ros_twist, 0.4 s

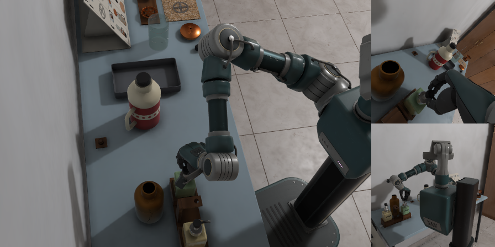R 501 -134 192, 2 -1 -100, 7 -100 1, 18, tips 15 31 125, 25 65 126, 6 62 125, -10 43 56, -22 41 51. Base. Camera 805 332 1357, -27 -45 -85, -90 43 6

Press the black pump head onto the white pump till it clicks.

twist: {linear: {x: 0.000, y: 0.000, z: 0.000}, angular: {x: 0.00, y: 0.00, z: 0.00}}
gripper: {position: 0.034}
thumb: {thumb_x: 0.000, thumb_y: -0.027, thumb_z: 0.001}
index: {index_x: 0.001, index_y: 0.022, index_z: 0.001}
middle: {middle_x: -0.001, middle_y: 0.023, middle_z: 0.001}
ring: {ring_x: 0.000, ring_y: -0.001, ring_z: 0.008}
little: {little_x: 0.001, little_y: -0.005, little_z: 0.008}
cmd_vel: {linear: {x: 0.000, y: 0.000}, angular: {z: 0.000}}
